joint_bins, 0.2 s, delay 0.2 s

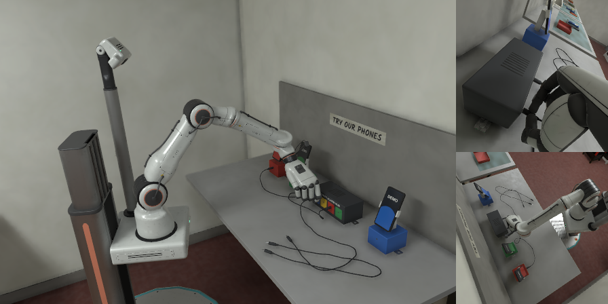R joints -21 34 89 -64 67 101, 722 107 834, 16 6 -99, 34 -94 0, 0, tips 25 53 154, 27 78 156, 9 64 89, -14 61 80, -31 59 72. Torso joints 419. Base. Camera 348 -1333 1697, 2 92 -38, 100 -5 -7

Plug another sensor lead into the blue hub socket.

128 128 128 128 128 128 1 128 128 128 128 128 128 128 128 128 128 128 128 128 128 128 128 128 128 128
